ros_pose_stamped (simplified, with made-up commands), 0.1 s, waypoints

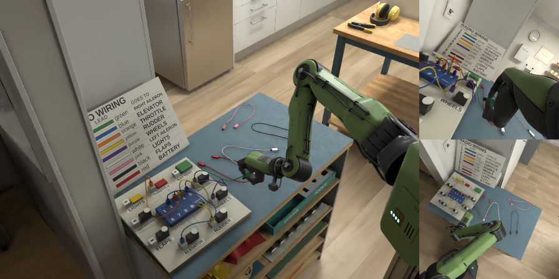R 328 -449 990, 26 -30 -92, 40 -83 38, 2, tips 17 34 106, 18 58 108, 6 45 64, -10 42 57. Base. Camera 638 396 1941, -17 -73 -66, -96 26 -4
pose: {position: {x: 0.3277, y: -0.4486, z: 0.9904}, orientation: {x: 0.953, y: 0.227, z: 0.093, w: 0.178}}
gripper: {position: 0.0020}
thumb: {thumb_x: 0.0173, thumb_y: 0.0342, thumb_z: 0.1063}
index: {index_x: 0.0182, index_y: 0.0579, index_z: 0.1084}
middle: {middle_x: 0.0063, middle_y: 0.0446, middle_z: 0.0637}
ring: {ring_x: -0.0099, ring_y: 0.0423, ring_z: 0.0568}
base: {forward: 0.0000, left: 0.0000, turn_left: 0.000}

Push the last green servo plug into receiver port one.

pose: {position: {x: 0.3271, y: -0.4232, z: 0.9713}, orientation: {x: 0.922, y: 0.357, z: 0.021, w: 0.147}}
gripper: {position: 0.0009}
thumb: {thumb_x: 0.0178, thumb_y: 0.0380, thumb_z: 0.1044}
index: {index_x: 0.0188, index_y: 0.0537, index_z: 0.1063}
middle: {middle_x: 0.0063, middle_y: 0.0442, middle_z: 0.0640}
ring: {ring_x: -0.0098, ring_y: 0.0415, ring_z: 0.0575}
